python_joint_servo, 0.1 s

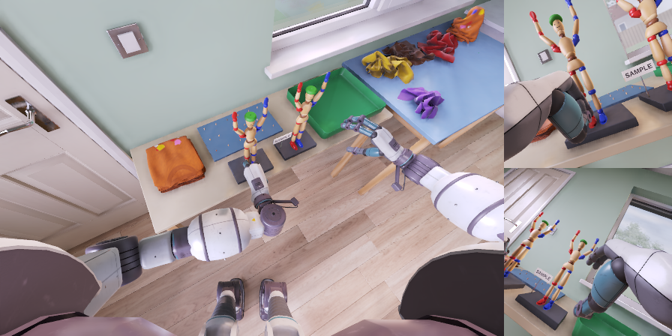R joints 12 62 -33 87 8 48 44, 581 -360 891, 56 65 -51, 34 39 86, 100, tips 22 -2 153, 34 118 154, 9 118 154. L joints 25 22 -76 102 -59 -96 106, 506 3 779, 67 17 -72, -62 -40 -67, 0, tips 30 -54 100, 26 -60 154, 8 -54 93. Torso joints 557. Base. Camera 109 0 1518, 47 0 -88, 1 -100 0
right.servo_j([0.210, 1.075, -0.568, 1.516, 0.145, 0.843, 0.771])
right.gripper.move(0.100)
right.move_thumb(0.022, -0.002, 0.153)
right.move_index(0.034, 0.118, 0.154)
right.move_middle(0.009, 0.118, 0.154)
left.servo_j([0.445, 0.376, -1.332, 1.775, -1.032, -1.677, 1.851])
left.gripper.move(0.000)
left.move_thumb(0.030, -0.054, 0.100)
left.move_index(0.026, -0.060, 0.154)
left.move_middle(0.008, -0.054, 0.093)
torso.move(0.557)
base.move(0.000, 0.000, 0.000)

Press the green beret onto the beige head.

right.gripper.move(0.099)
right.move_thumb(0.022, -0.001, 0.153)
right.move_middle(0.009, 0.117, 0.154)
left.servo_j([0.445, 0.377, -1.332, 1.775, -1.031, -1.676, 1.851])
left.move_thumb(0.030, -0.055, 0.100)
left.move_middle(0.008, -0.054, 0.094)
